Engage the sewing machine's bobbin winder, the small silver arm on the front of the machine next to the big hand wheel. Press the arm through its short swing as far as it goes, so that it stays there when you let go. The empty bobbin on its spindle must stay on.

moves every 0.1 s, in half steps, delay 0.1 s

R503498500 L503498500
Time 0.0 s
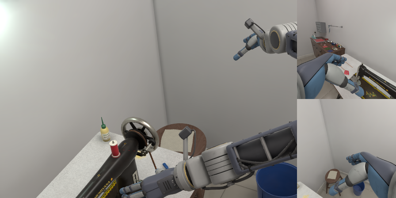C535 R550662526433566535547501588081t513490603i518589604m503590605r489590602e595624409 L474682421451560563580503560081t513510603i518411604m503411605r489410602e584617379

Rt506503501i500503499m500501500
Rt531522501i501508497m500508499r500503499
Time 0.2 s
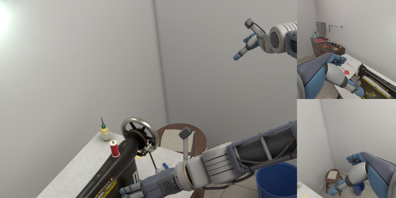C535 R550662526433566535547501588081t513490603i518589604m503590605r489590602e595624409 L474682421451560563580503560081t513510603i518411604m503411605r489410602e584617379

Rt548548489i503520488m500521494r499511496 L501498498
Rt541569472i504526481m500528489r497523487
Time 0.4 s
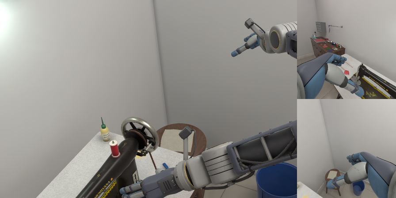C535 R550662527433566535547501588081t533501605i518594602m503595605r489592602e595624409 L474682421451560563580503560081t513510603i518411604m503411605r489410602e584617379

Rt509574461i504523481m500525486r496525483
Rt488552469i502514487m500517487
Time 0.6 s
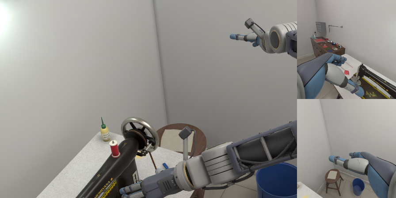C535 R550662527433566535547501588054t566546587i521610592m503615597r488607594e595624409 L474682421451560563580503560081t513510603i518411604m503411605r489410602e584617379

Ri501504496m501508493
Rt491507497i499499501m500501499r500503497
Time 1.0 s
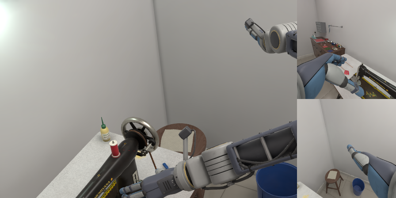C535 R550662527433566535547501588024t551584565i521615588m503625590r485619584e596624409 L474682421451560563580502560081t513510603i518411604m503411605r489410602e584617379

Rt484471509i494435515m501419484r505424500
Rt475464500i498449504m502438460r506428467
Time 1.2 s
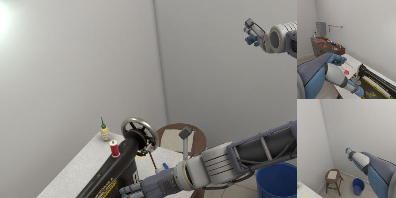C535 R550662527433566535547501588000t545573573i515584606m503581605r487591599e596624409 L474682421451560563580502560081t513510603i518411604m503411605r489410602e584617379

Rt477469496m502473462r503460456
Rt484480494
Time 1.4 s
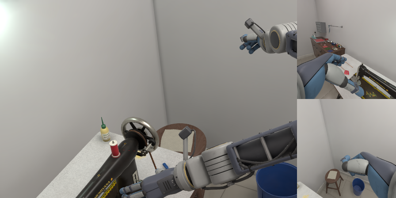C535 R550662527433566535547501588000t530551573i514549607m505539573r491537574e595624409 L474682421451560563580502560081t513510603i518411604m503411605r489410602e584617379

Rt493492498i500497500
Rt497497499i500496499
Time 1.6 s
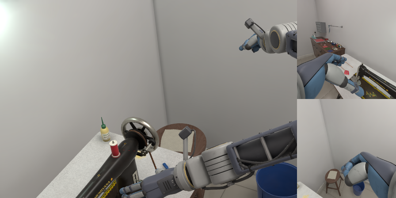C535 R550662527433566535547501588000t520539569i514545606m505537563r491534557e595624409 L474682421451560563580502560081t513510603i518411604m503411605r489410602e584617379

R501500498t498498498
R497504500501496498500t499499498i500496499
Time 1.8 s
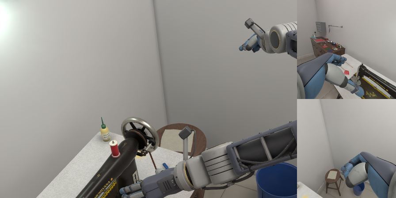C535 R550662527433566535547501588000t519538569i514543605m506537563r491534556e595624409 L474682421451560563580502560081t513510603i518411604m503411605r489410602e584617379

R491510506502492494500i500498500
R484518511503486490500
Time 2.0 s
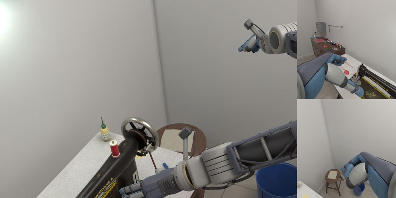C535 R550663527433566534545500589000t518537568i514541605m506537563r491534556e596624410 L474682421451560563580502560081t513510603i518411604m503411605r489410602e584617379

R476526515505480484500
R468534516507476480500
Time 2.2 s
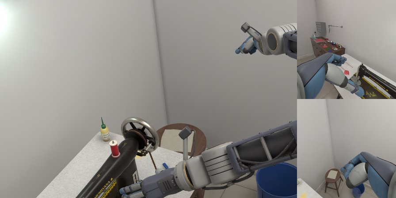C535 R547665528435569530540497592000t518537567i515539604m506537563r491534556e597622413 L474682421451560563580502560081t513510603i518411604m503411605r489410602e584617379

R460542517508470479500
R452550514508466476500
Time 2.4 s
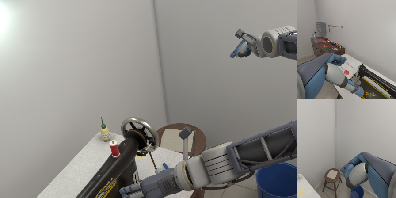C535 R543669530438574526530491595000t518537567i515539604m506537563r491534556e598620418 L474682421451560563580502560081t513510603i518411604m503411605r489410602e584617379

R444556511511462476500
R438564506515456474500
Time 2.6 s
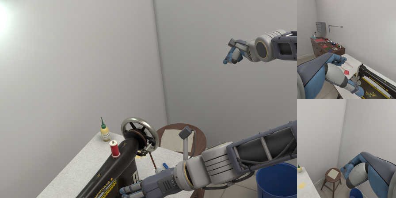C535 R538676531442579520515486598000t518537567i515539604m506537563r491534556e599618426 L474682421451560563580502560081t513510603i518411604m503411605r489410602e584617379

R430570500516452472500
R426574492516452475500
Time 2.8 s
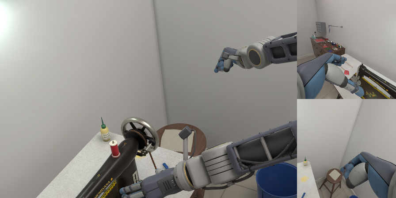C535 R530684532447584515496480598000t518537567i515539604m506537563r491534556e599616435 L474682421451560563580502560081t513510603i518411604m503411605r489410602e584617379

R425578484518450479500
R425580474520448480500e485508606
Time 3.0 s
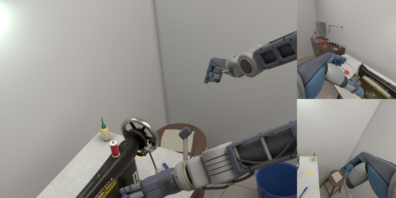C535 R522692530453587511476475594000t518537567i515539604m506537563r491534556e597616445 L474682421451560563580502560081t513510603i518411604m503411605r489410602e584617379

R422578464522448481500e475514601
R414584451526446482500e461522603
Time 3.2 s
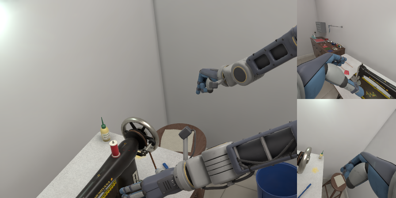C535 R514700528456590509458471586000t518537567i515539604m506537563r491534556e596616456 L474682421451560563580503560081t513510603i518411604m503411605r489410602e584617379

R427578448524450488500
R436568445522454491500
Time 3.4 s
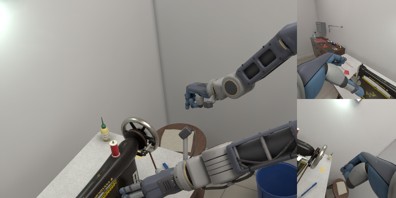C535 R505710522460591510439466572000t518537567i515539604m506537563r491534556e591619468 L474682421451560563580503560081t513510603i518411604m503411605r489410602e584617379

R443562443521458496500e461534573
R450554443518464499500e464536565
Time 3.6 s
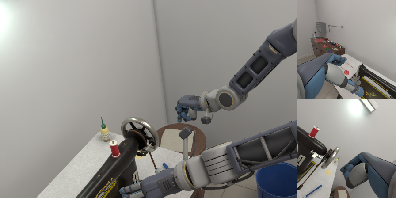C535 R498718516461592510427463557000t518537567i515539604m506537563r491534556e587622476 L474682421451560563580503560081t513510603i518411604m503411605r489410602e584617379

R459546444516468499500e464534555
R467540448514472501500e466532545
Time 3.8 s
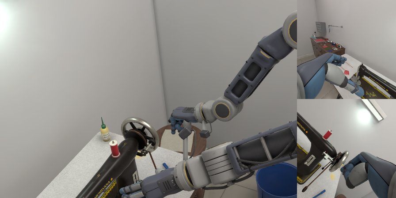C535 R493724509460591511420460544000t518537567i515539604m506537563r491534556e582626484 L474682421451560563580503560081t513510603i518411604m503411605r489410602e584617379

R474532455512478501500e471528536
R481524466510484500500e478524526
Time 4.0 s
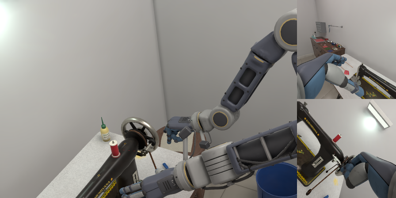C535 R489728504459590512416457534000t518537567i515539604m506537563r491534556e578630489 L474682421451560563580502560081t513510603i518411604m503411605r489410602e584617379

R486514475507488500500
R494508485
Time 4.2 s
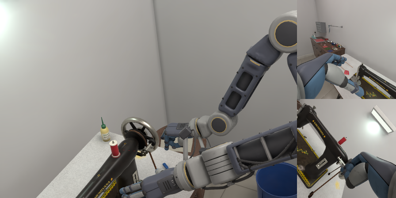C535 R487730501458590513414456528000t518537567i515539604m506537563r491534556e576632492 L474682421451560563580503560081t513510603i518411604m503411605r489410602e584617379

R499502492502498501500
hold
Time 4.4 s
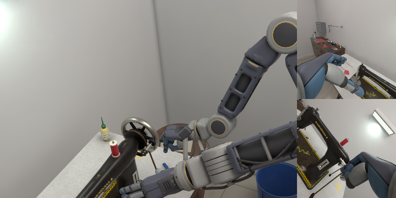C535 R486731499458590513414456526000t518537567i515539604m506537563r491534556e575633493 L474682421451560563580503560081t513510603i518411604m503411605r489410602e584618379

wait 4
R503496500
hold
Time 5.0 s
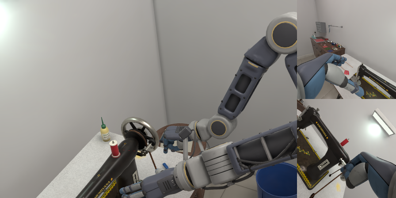C535 R486731499457590513414455526000t518537567i515539604m506537563r491534556e574633493 L474682421451560563580503560081t513510603i518411604m503411605r489410602e584618379

hold
hold
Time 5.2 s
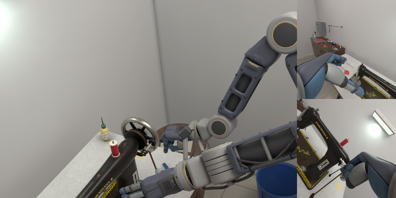C535 R486731499457590513414455526000t518537567i515539604m506537563r491534556e574633492 L474682421451560563580503560081t513510603i518411604m503411605r489410602e584618379

R486508502
R471518506
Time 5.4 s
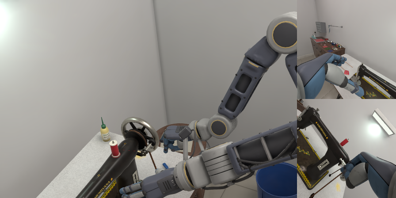C535 R486731499457590513414455526000t518537567i515539604m506537563r491534556e574633492 L474682421451560563580503560081t513510603i518411604m503411605r489410602e584618379

R468516509
R473508512
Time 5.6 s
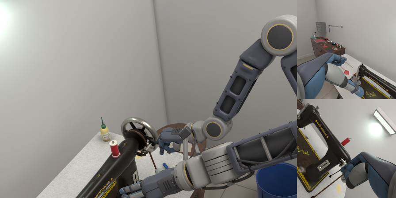C535 R482734500457590513414456526000t518537567i515539604m506537563r491534556e571636494 L474682421451560563580502560081t513510603i518411604m503411605r489410602e584618379

R479502512
R482498511
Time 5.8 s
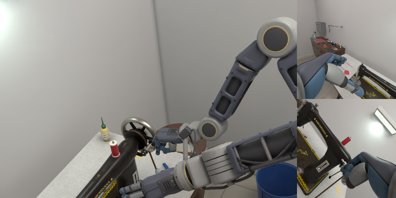C535 R479735502457590513414455526000t518537567i515539604m506537563r491534556e569638496 L474682421451560563580503560081t513510603i518411604m503411605r489410602e584618379

R483494510
R486490509
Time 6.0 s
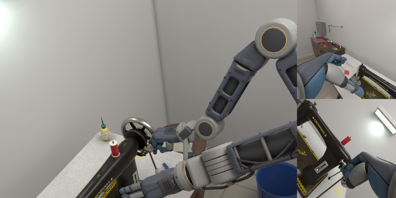C535 R477734503457590513414455526000t518537567i515539604m506537563r491534556e568639496 L474682421451560563580503560081t513510603i518411604m503411605r489410602e584618379

R487486508i500502501
R486484509i499505502
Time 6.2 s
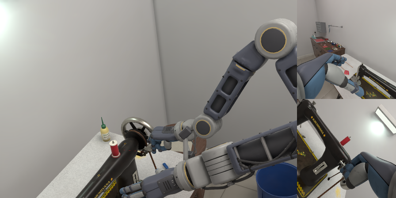C535 R476734504458590513414456526000t518537567i515535603m506537563r491534556e568639496 L474682421451560563580503560081t513510603i518411604m503411605r489410602e584618379

R486486509i499507503
R487490508i498509503
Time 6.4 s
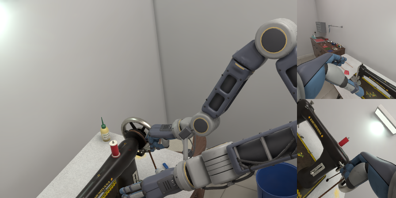C535 R474732505458590513414456526000t518537568i516534602m506537563r491534556e568638496 L474682421451560563580503560081t513510603i518411604m503411605r489410602e584617379

R491494506i498509503
Ri499505502
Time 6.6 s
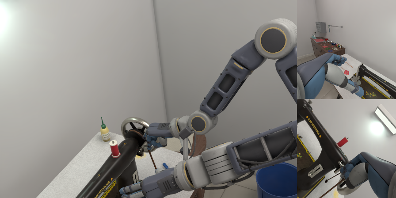C535 R473731505458590513414456526000t518537567i515536603m506537563r491534556e568638495 L474682421451560563580503560081t513510603i518411604m503411605r489410602e584617379

Ri499508503
Ri499507502
R503496500i498509503
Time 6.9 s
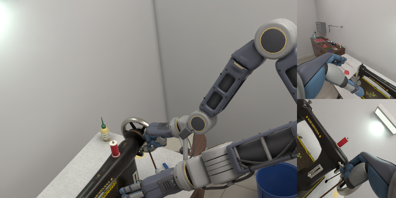C535 R472731505458590513414456526000t518537567i515535603m506537563r491534556e568638495 L474682421451560563580503560081t513510603i518411604m503411605r489410602e584617379

R518494489i498508503
R538490479i499508502
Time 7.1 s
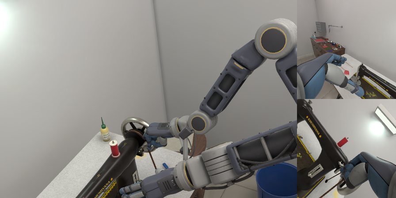C535 R473731505458590513414456526000t518537567i515538604m506537563r491534556e568638495 L474682421451560563580503560081t513510603i518411604m503411605r489410602e584618379

R557480467i499504501
R566470462i500499500
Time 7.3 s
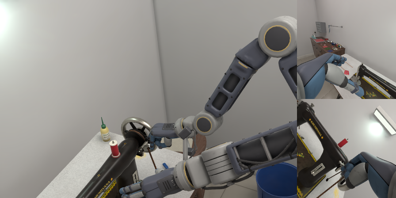C535 R478730502457590513414455526000t518537567i514543605m506537563r491534556e570636494 L474682421451560563580503560081t513510603i518411604m503411605r489410602e584618379

R566460459i501497499e554454455
R560454463
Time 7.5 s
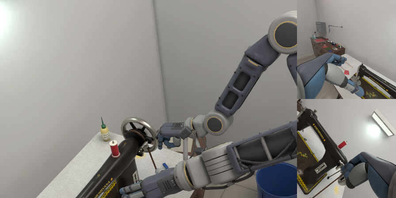C535 R485726498457589513414455526000t518537567i514543606m506537563r491534556e574631489 L474682421451560563580503560081t513510603i518411604m503411605r489410602e584618379

R545460474
R529472484i500498499
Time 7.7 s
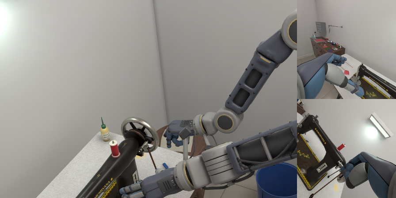C535 R491721494457589513414455526000t518537567i515541604m506537563r491534556e581626484 L474682421451560563580502560081t513510603i518411604m503411605r489410602e584617379

R514484491
Ri500498500
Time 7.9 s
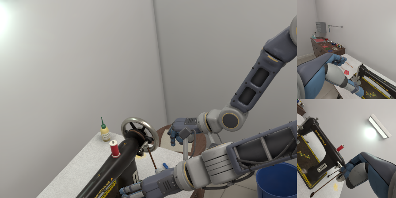C535 R494719493457590513414455526000t518537567i515540604m506537563r491534556e584624479 L474682421451560563580502560081t513510603i518411604m503411605r489410602e584617379

R503498500
hold
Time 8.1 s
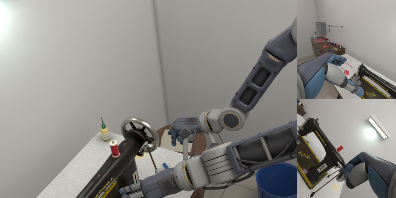C535 R494719493458590513414456526000t518537567i515539604m506537563r491534556e585623478 L474682421451560563580502560081t513510603i518411604m503411605r489410602e584617379

Ri500501500
hold
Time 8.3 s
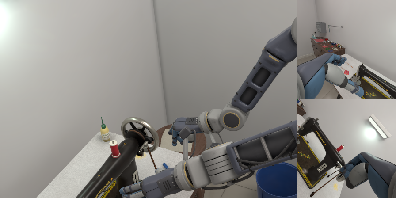C535 R494719493458590513414456526000t518537567i515539604m506537563r491534556e585623478 L474682421451560563580503560081t513510603i518411604m503411605r489410602e584617379

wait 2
Ri500501500
hold
Ri500501500
Ri499503501
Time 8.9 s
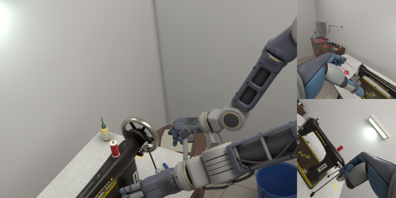C535 R494719493458590513414456526000t518537567i515538604m506537563r491534556e585623478 L474682421451560563580503560081t513510603i518411604m503411605r489410602e584617379

hold
Ri500501501
Ri500501500
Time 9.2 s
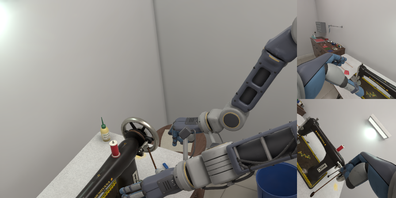C535 R494719493458590513414456526000t518537567i515539604m506537563r491534556e585623478 L474682421451560563580503560081t513510603i518411604m503411605r489410602e584617379

Ri500501500
hold
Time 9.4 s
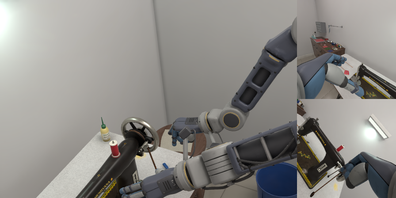C535 R494719493458590513414456526000t518537567i515539604m506537563r491534556e585623478 L474682421451560563580503560081t513510603i518411604m503411605r489410602e584617379

done
